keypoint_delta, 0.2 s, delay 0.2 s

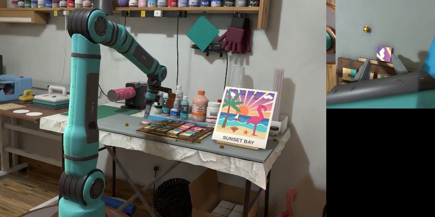R -65 363 1689, -18 98 2, 8 0 100, 58. Camera 440, 1 19 98, 100 -5 0

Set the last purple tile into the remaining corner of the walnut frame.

R495517505475498519517498510
